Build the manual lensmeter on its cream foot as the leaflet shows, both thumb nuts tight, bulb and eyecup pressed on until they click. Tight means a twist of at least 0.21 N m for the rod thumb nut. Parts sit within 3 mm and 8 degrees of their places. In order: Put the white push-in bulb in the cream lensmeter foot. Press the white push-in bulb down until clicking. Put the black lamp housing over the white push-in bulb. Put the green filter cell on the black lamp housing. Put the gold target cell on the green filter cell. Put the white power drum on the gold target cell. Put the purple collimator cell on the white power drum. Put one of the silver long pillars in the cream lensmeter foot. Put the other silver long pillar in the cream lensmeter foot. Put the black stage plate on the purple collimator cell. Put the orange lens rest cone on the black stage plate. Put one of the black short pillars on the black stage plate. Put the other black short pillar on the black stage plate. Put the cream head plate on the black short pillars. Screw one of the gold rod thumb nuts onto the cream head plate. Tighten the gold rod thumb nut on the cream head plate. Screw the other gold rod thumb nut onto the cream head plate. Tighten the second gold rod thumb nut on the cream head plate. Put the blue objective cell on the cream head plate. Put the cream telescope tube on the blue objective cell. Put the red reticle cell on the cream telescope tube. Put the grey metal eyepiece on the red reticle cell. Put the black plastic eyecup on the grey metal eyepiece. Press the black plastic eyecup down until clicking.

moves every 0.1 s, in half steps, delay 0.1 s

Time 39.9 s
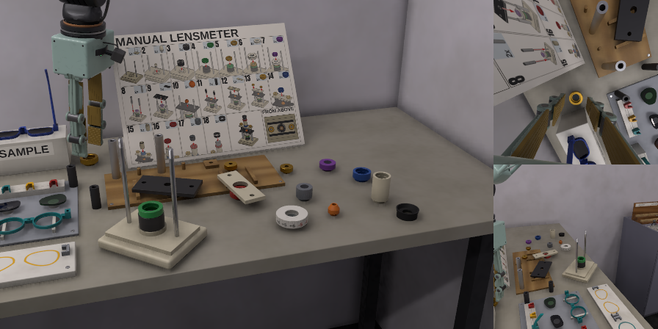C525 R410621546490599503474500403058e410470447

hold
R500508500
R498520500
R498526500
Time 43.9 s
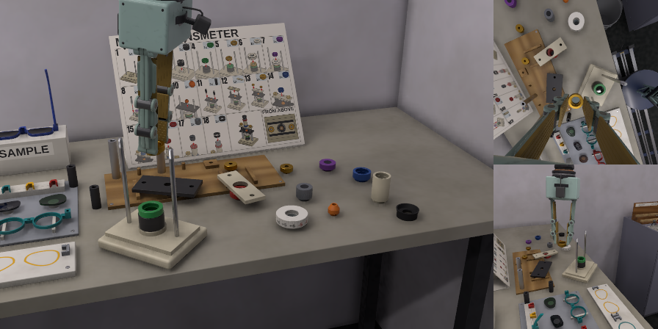C525 R460594481489599504477501403038e438424405

R497554408
R491558433
R491550463
R495532486
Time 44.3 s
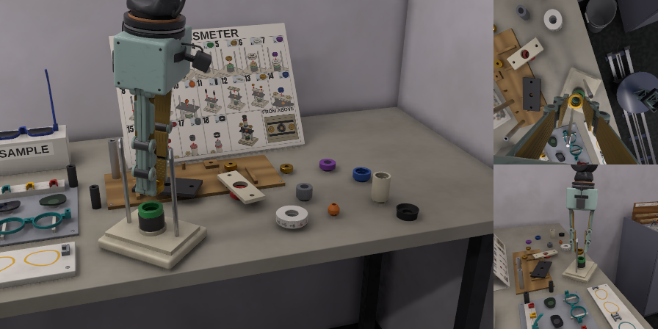C525 R460605464490599504478501403038e441422401

hold
hold
hold
R498504500
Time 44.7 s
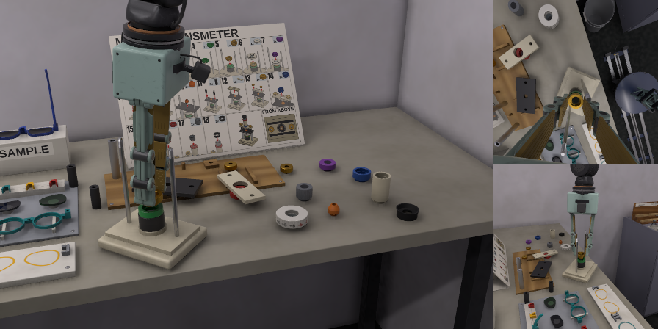C525 R459607463490599502478500402038e442424403

R498508500
R498512500
R500512500
R500512500
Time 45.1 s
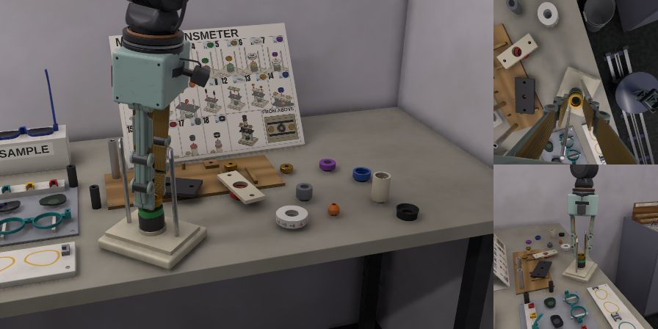C525 R459609463490599502478500402038e442425404

R500510500
hold
hold
R500502500500500500536
hold
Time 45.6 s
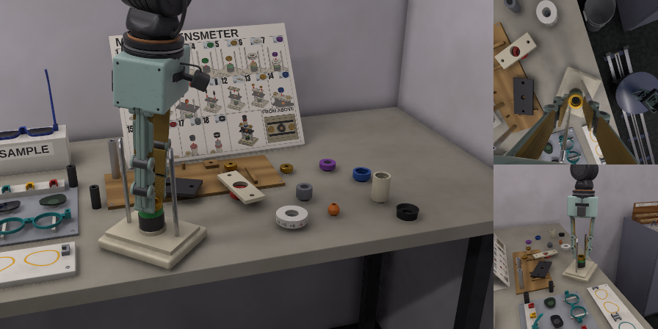C525 R459610463490599502478500402038e443426405

hold
hold
hold
R500500502
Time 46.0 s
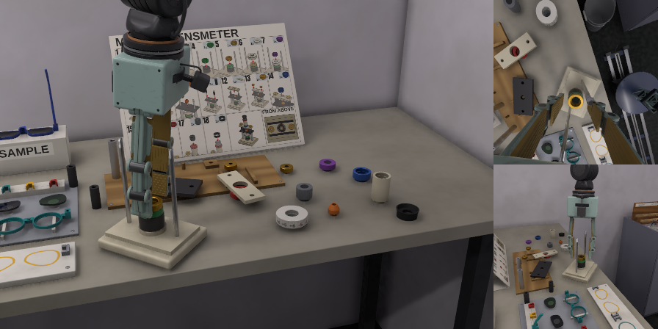C525 R459611463490599502478500402072e443426405

hold
hold
hold
R500472500
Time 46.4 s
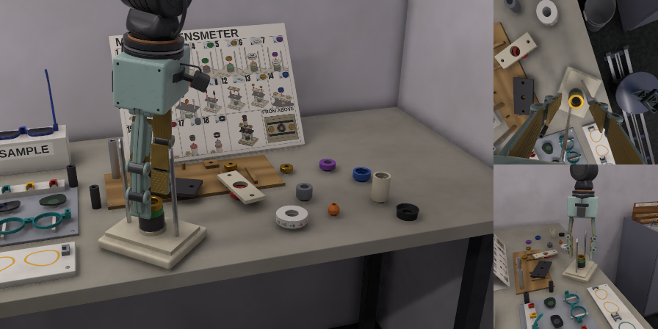C525 R459611464490599502478500402075e443426405

R500440500500498500500
R502406500500496500500
R508396501500494498500
R522394504500492498500
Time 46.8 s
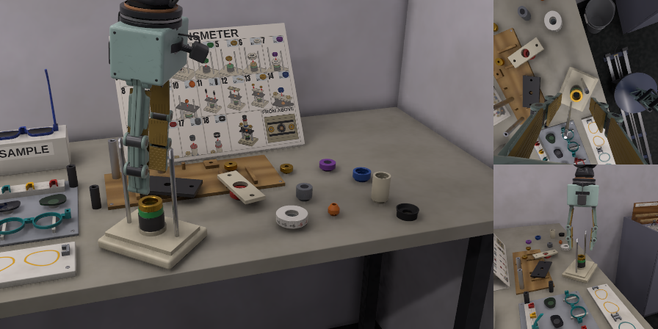C525 R459597464490599503480501402075e440419399

R539400507500490496500
R567432513498488496500
R592466517498486494500
R606508520498488494500
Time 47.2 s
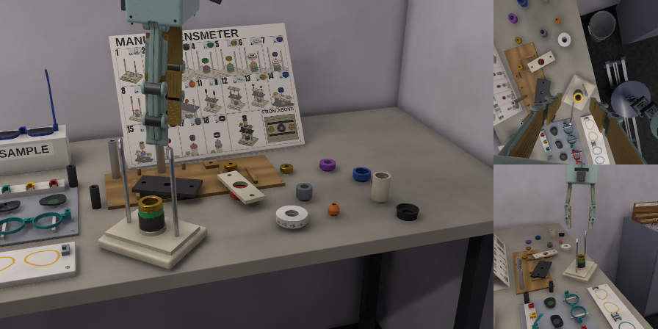C525 R469579465493600502487501401075e438411388

R606534520500490494500
R604552522500492494500
R600560522499492492500
R594566523499494492500
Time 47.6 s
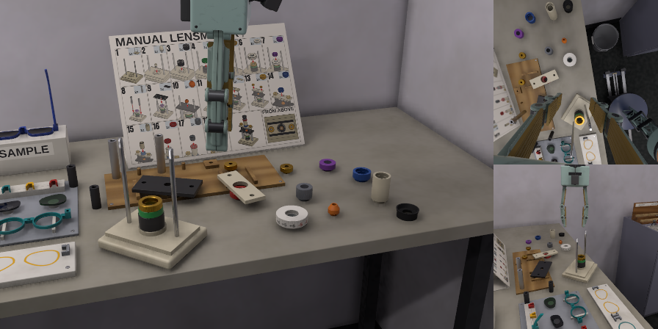C525 R491586470495600500495500400075e450419394

R590572523501494492500
R586578523501494492500
R580582524
R570588523502498494500
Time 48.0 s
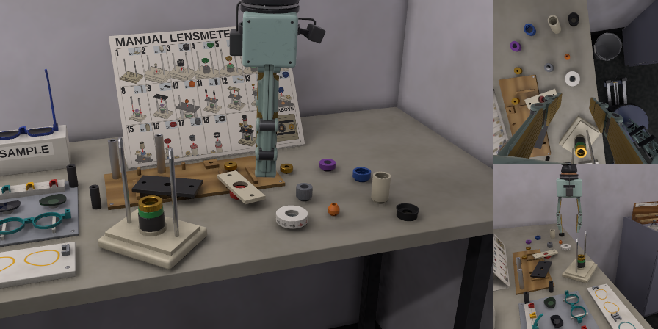C525 R509600475498600499499499400075e462433403

R558592520
R537584513
R519564507
R506536502
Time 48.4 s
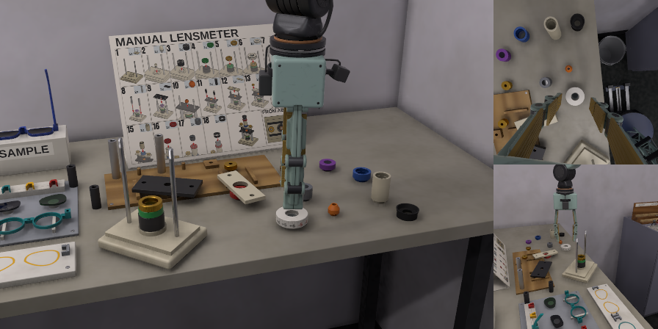C525 R519618478498600499500499400075e473448411

hold
hold
hold
R498518500
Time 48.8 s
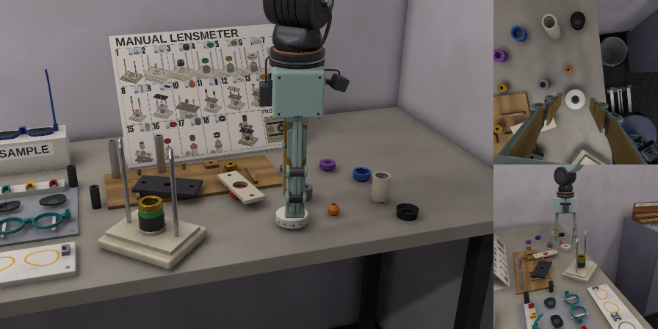C525 R520620479500600500500500400075e473450412

R498532502
R498536502
R498526500
R500512500
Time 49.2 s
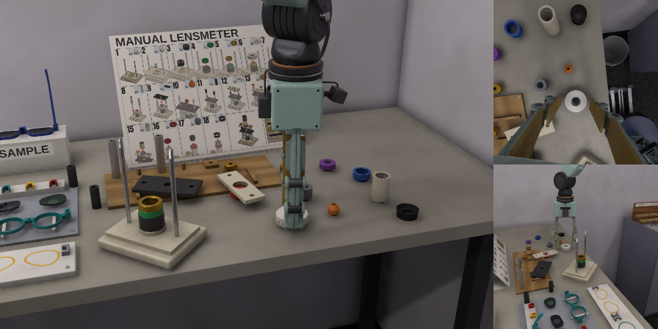C525 R519626479500600500500500400075e474453414

hold
hold
hold
R500502500500500500460
R500500500500500500460
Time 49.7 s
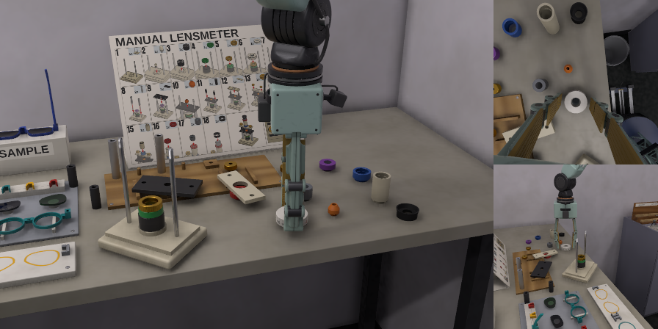C525 R520627479500600500500500400075e475454414

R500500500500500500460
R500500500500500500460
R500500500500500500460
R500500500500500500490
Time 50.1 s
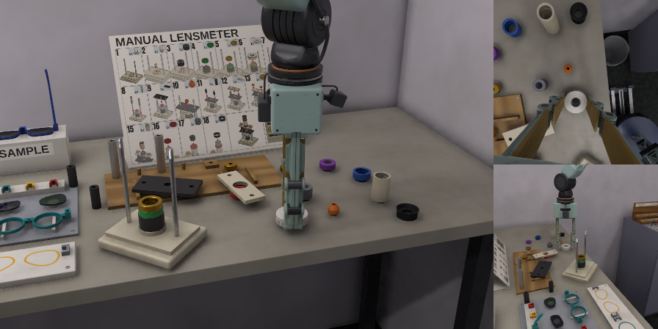C525 R520627479500600500500500400057e475454414

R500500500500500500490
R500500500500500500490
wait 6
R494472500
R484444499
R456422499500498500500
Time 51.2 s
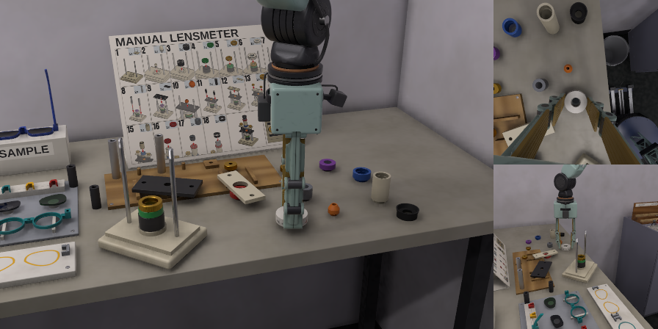C525 R519626479500600500500500400056e474453414

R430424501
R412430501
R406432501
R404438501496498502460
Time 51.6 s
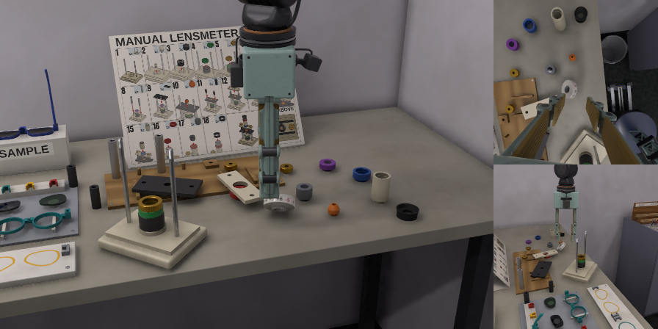C525 R506610479501600501500501400052e463439409

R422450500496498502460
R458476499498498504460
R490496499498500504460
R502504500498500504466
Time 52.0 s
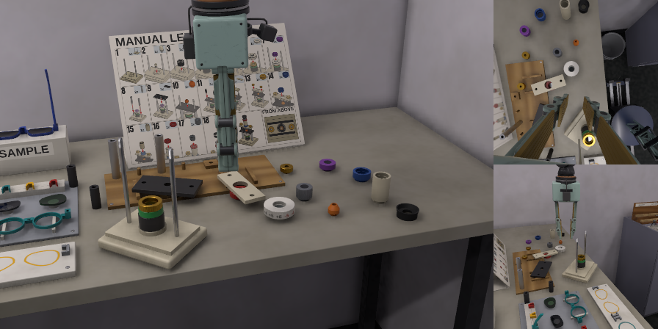C525 R491600479502600501502501400034e451430406

hold
hold
R521510506500500500540
R541520515500500500540
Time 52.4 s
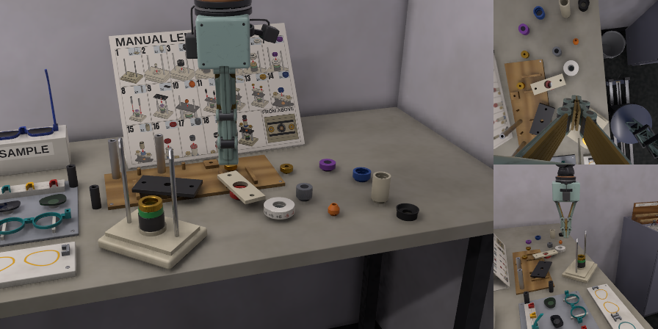C525 R491600479501600500502500400000e452431406

R562542521500504500540
R572556523500508500540
R576566524500514500540
R572566525502518500540
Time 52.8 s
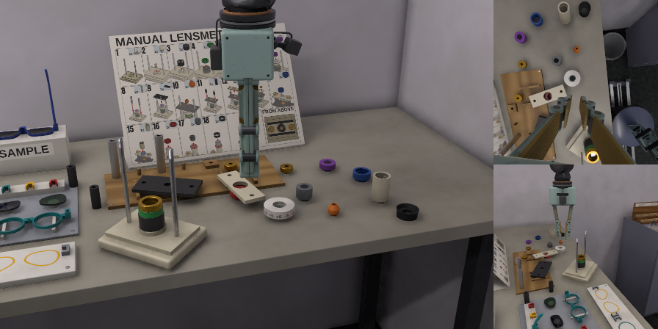C525 R502607483500600499499499400029e460440411

R552558518502516498532
R531546510502512498500
R512526505
hold
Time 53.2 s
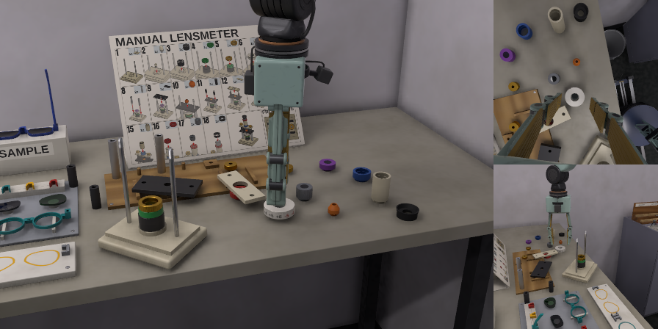C525 R514620487499600498488498401076e470453416

hold
R500500500
hold
hold
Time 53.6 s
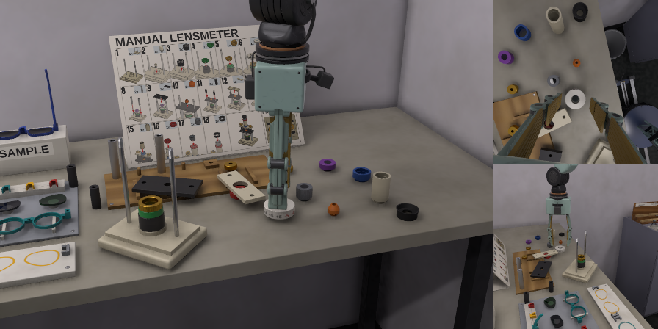C525 R514621487500600499487499401076e470453417

R498514502502502500500
R498528502
R500534500
R500526500
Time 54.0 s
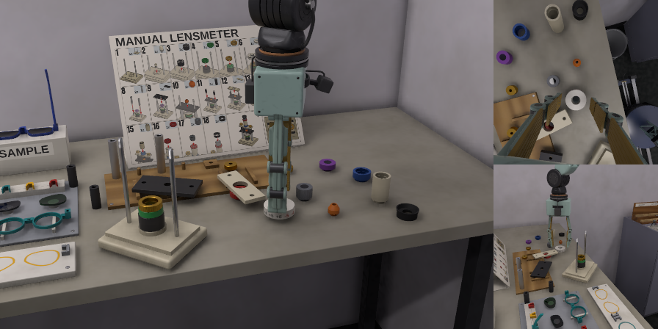C525 R514624487500600500486500401076e470455417

R500514500
hold
hold
hold
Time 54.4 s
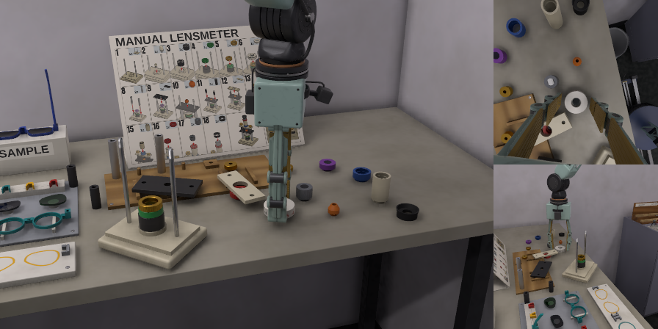C525 R514627487500600500486500401076e471457419

hold
R500500500500500500460
R500500500500500500460
R500500500500500500460
hold
R500500500500500500460
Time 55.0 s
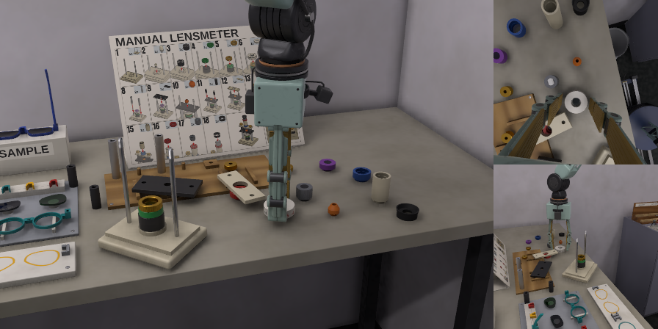C525 R514627487500600500487500401065e471457419

R500500500500500500490
R500500500500500500490
R500500500500500500490
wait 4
R493478492
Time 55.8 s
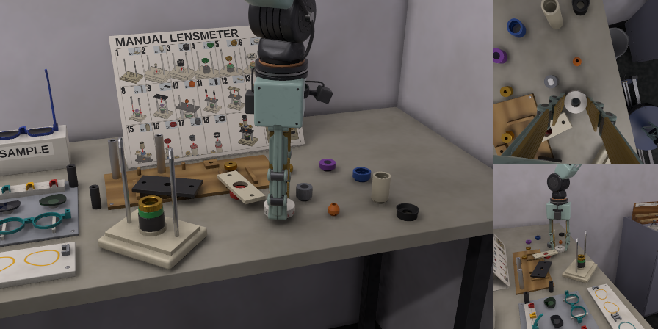C525 R514627487500600500487500401057e471457419

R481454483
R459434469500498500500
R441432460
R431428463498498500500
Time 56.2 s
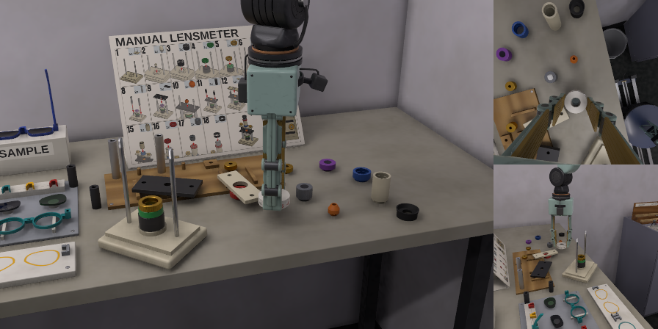C525 R510619484500600502487502401057e467448414

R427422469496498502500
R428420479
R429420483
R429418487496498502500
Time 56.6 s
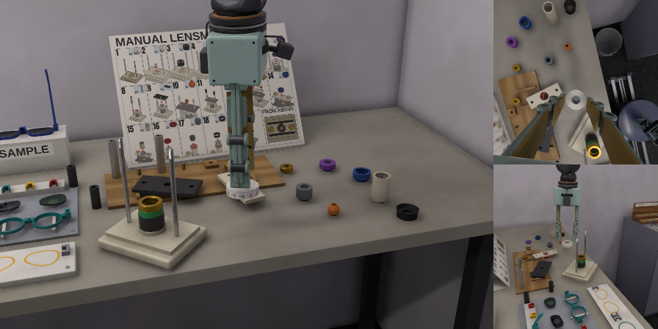C525 R496604477501600502488502401058e455432406

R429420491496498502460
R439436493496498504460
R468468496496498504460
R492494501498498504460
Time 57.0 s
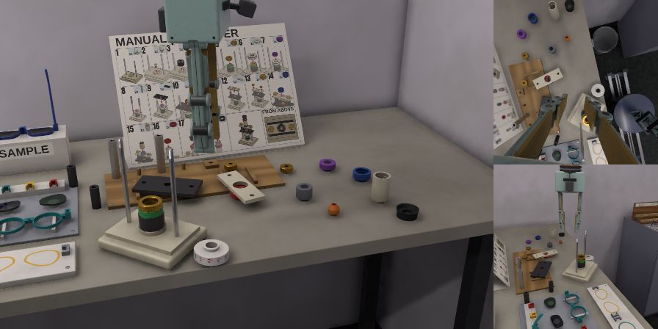C525 R481587475502600501489501401042e444420398

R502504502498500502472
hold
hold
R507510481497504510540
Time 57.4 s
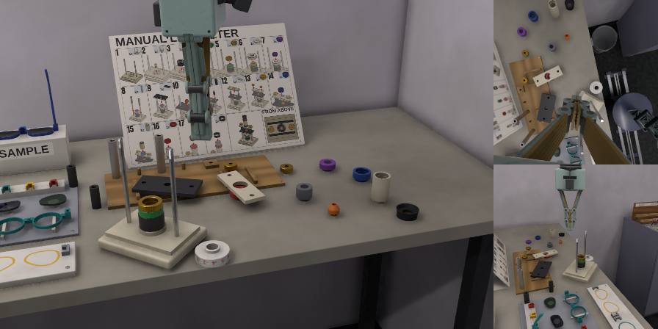C525 R480586475501600501490501401000e443420398

R513522461494508525540
R518546444493514541540
R517566440496518554540
R513582441505522562540
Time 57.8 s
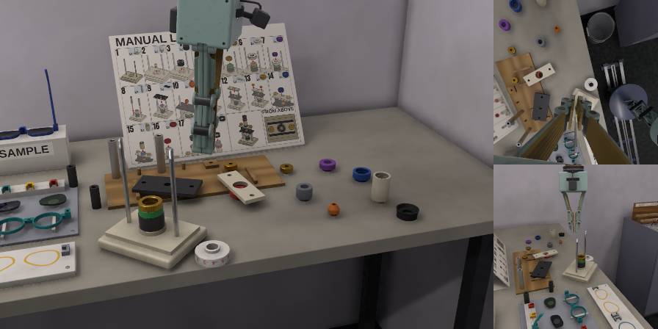C525 R482591468486599497484495401014e452424398

R512588445513524561540
R508586447523528558531
R508580453528532552500
R511568465527528536500
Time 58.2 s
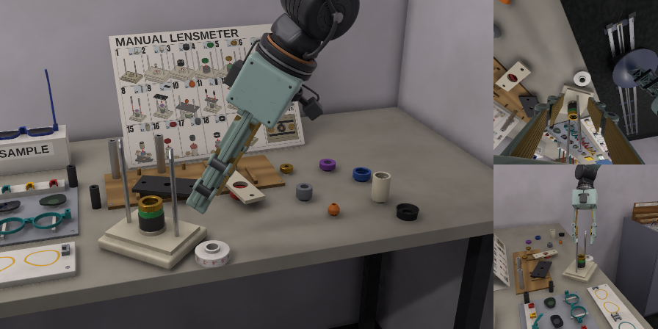C525 R484608456448585509471493404071e482441397

R506552479522520522500
R501528492511512509500
hold
R500500500
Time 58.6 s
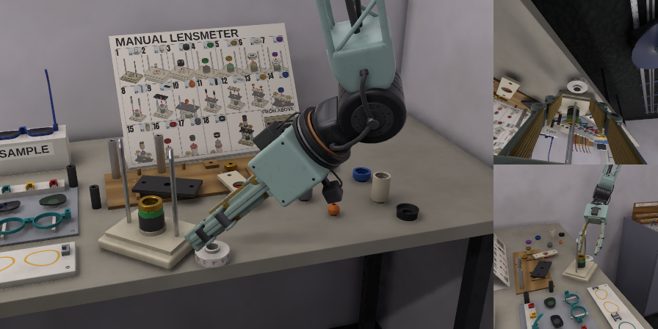C525 R486620451436571530458500409073e500454392

R500502498500500500500
hold
R500500500
R498502500
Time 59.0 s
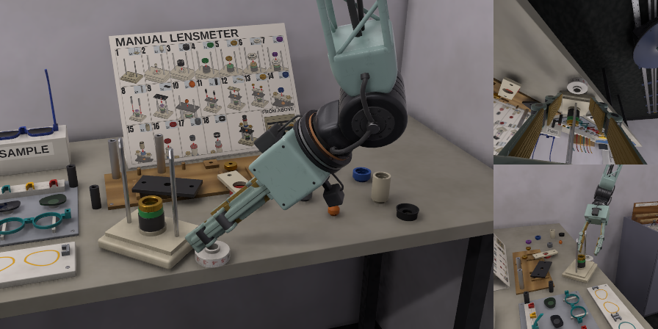C525 R486620451436570530457500410073e500454391

R498520500
R498538500500498500500
R498544502
R500534500
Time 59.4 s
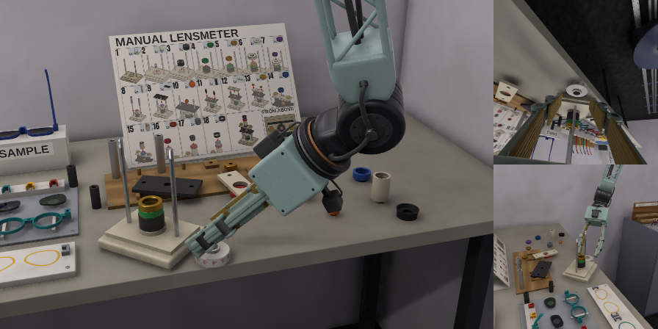C525 R486624451436571530458500409073e501457393

R500518500
R502506500
R500500500
hold
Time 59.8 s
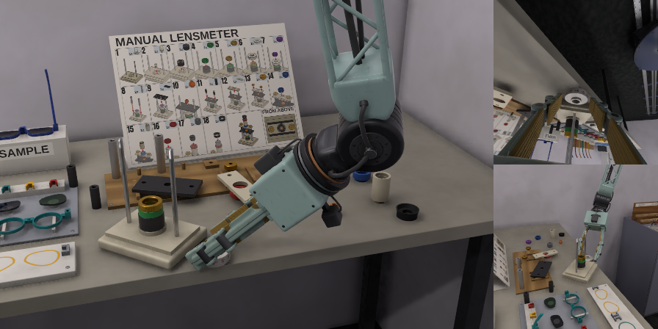C525 R485628451435570530458500409073e503461394

R500500500500500500478
hold
hold
hold
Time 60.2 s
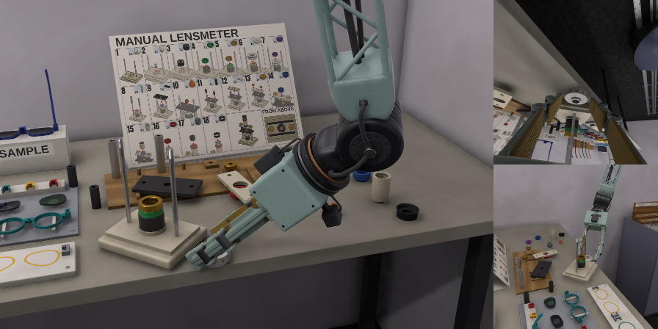C525 R486628451435570530458500409073e503461394

hold
hold
hold
hold
R509490515498502496500
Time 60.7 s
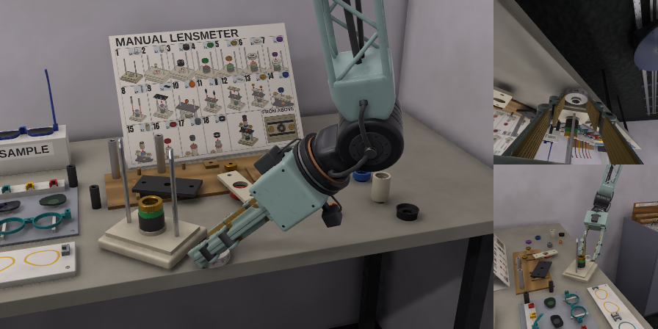C525 R486628451435570530458500409056e503461394

R520480529493502490500
R525478540482504477500
R525484542473508462500
R521486544468508452500
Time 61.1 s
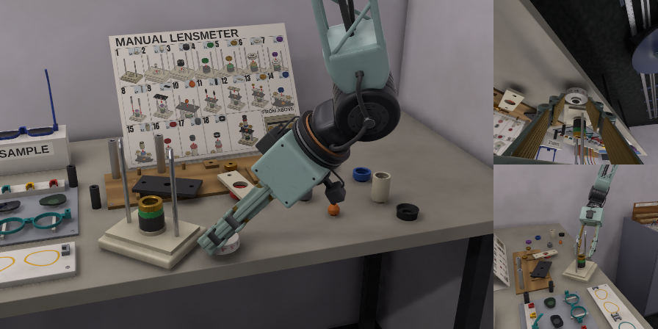C525 R490625457443578525456497410056e498457396

R517488539468508450500
R515492535470508454500
R512494531473508458500
R512494527475508460500
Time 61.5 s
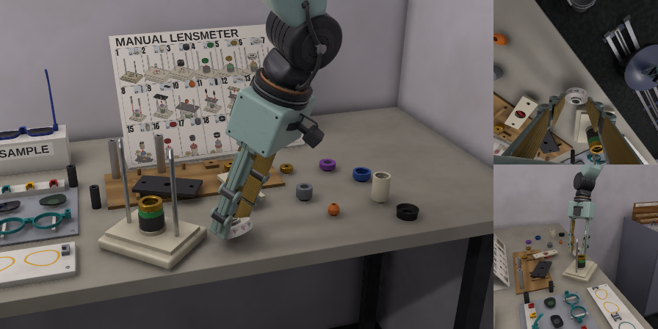C525 R493623465471595509449493415056e479446404

R510496525475506462500
R508498521475506462500
R508502521475506462500
R508502521473506460500
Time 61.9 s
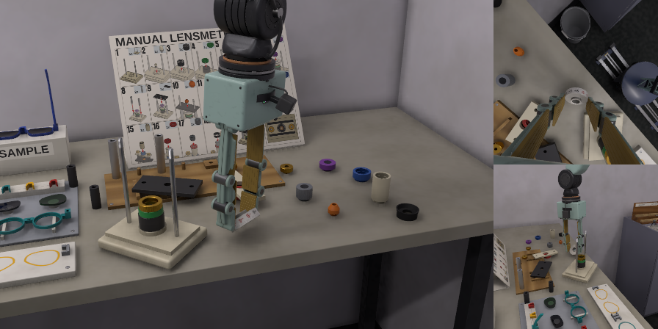C525 R496622470496600493442492419056e464444413

R508502521471508458500
R508506519468508454500
R508508519466508448500
R505512516466508446500
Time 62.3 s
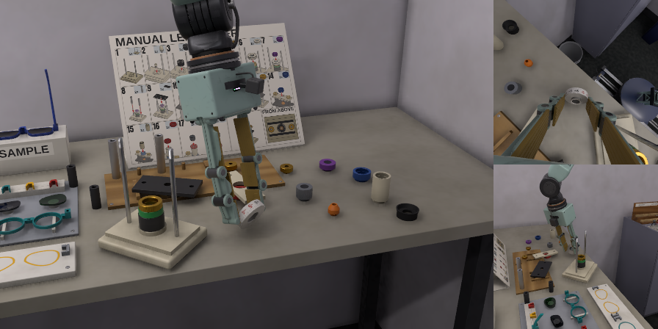C525 R497623474522594472435493424056e451452425

R503514510466506448500
R500518504471504456500
R498522502480502469500
R498520500491502483500
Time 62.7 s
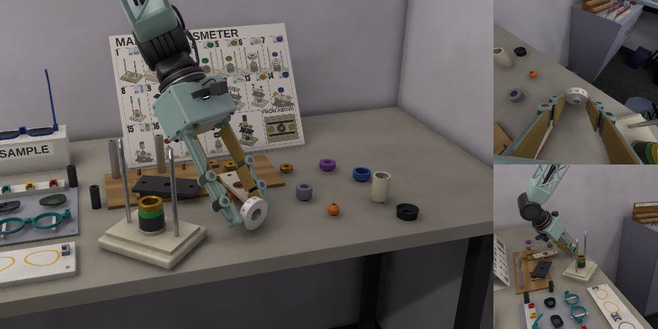C525 R498626476546575452430498429056e439470442

hold
hold
hold
hold
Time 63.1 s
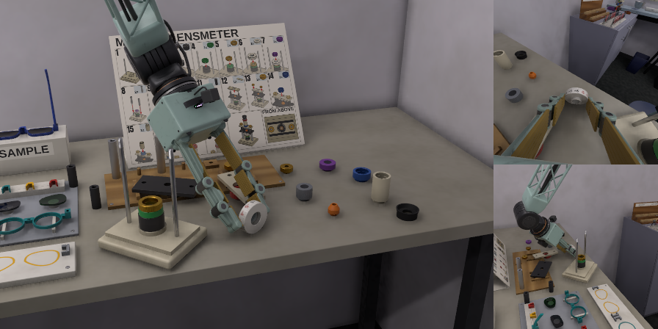C525 R498628476550571451429500429056e436476445

R500500500498500500500
R500500500498500500517
hold
hold
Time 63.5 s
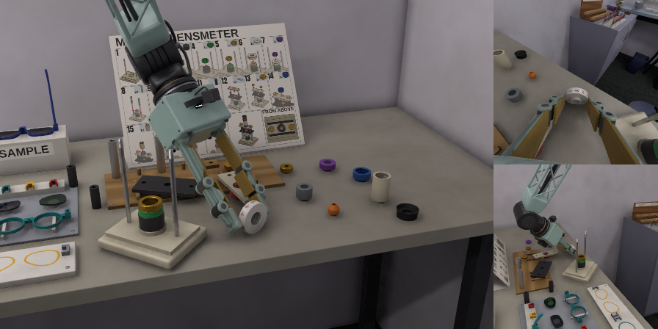C525 R498628476549571450429499429056e436477446

hold
hold
hold
hold
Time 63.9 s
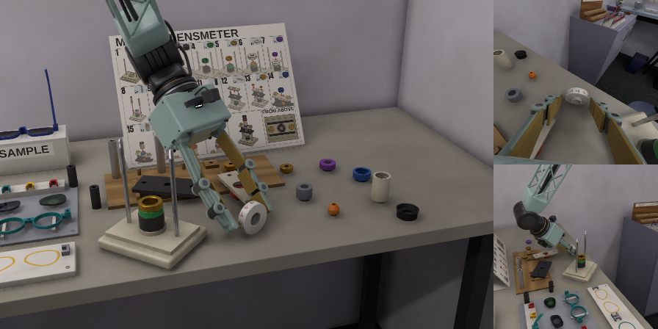C525 R498628476550571450429500429074e436477446

hold
R502498498511500511500
R502496496522500522500
R506488494533500532500
R506490496539500541500
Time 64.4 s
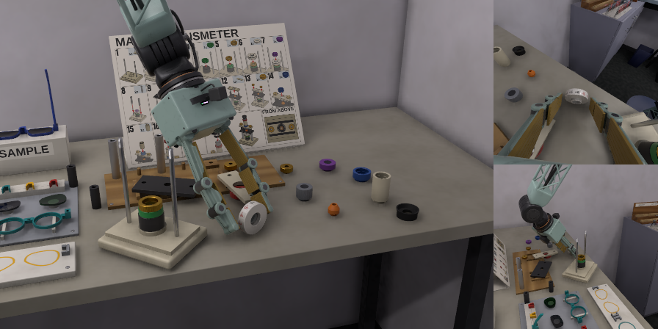C525 R498627475543580457430500429074e439471442

R506488494544502545500
R507488491546502547500
R508492493541502543500
R510492493537502539500
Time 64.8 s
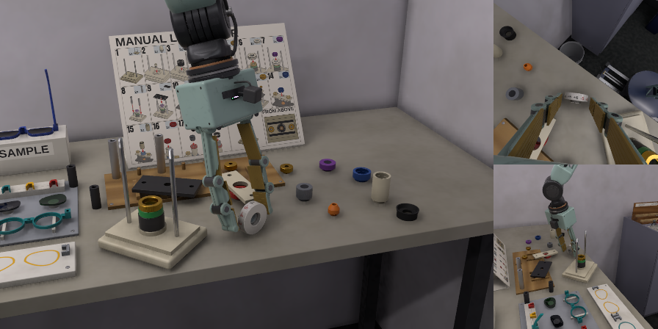C525 R499626474517597483430500429074e452452426

R508496495533502536500
R508496495531502532500
R508498493528500530500
R508498493528500528500
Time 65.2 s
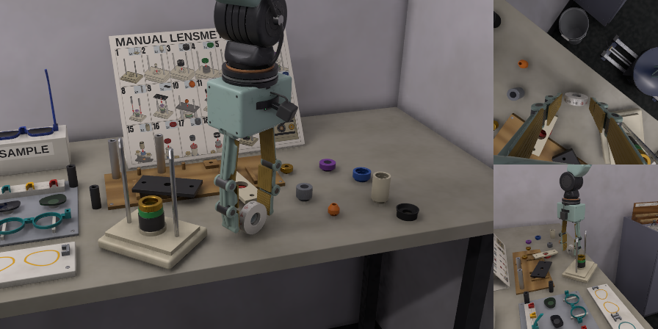C525 R500625473496600504429500429074e465445413

R508498493528500528500
R508498495528502530500
R508500495531502532500
R508502493535500535500
